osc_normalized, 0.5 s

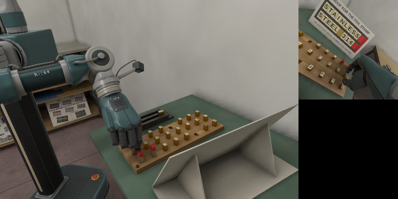R 579 -298 38, 0 0 -100, 70 -71 0, 7, tips 15 31 124, 15 62 126, 6 44 74, -10 40 66, -21 39 60. Camera 738 -672 353, -24 87 -43, 97 23 -9

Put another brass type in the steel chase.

[0.000, -0.005, -0.014, 0.000, 0.000, 0.000, 0.86, 0.000, 0.000, 0.000, 0.000, 0.000, 0.000, 0.000, 0.000, 0.000, 0.000, 0.000, 0.000, 0.000, 0.000, 0.000]
